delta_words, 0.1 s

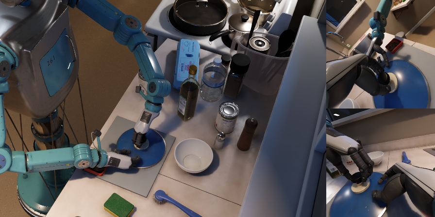R -31 1408 919, 42 62 67, 85 -1 -53, 14, tips 16 27 124, 16 67 125, 6 44 73. L 1 1372 975, 0 100 0, 41 0 91, 42, tips 16 -18 125, 24 -75 125, 6 -75 125. Camera 1448, 5 77 63, 100 -6 0

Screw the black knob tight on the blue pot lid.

R right 0 open 1t499499500i500500500m500500500 L up 11 open 3t500502500i500498500m500497500
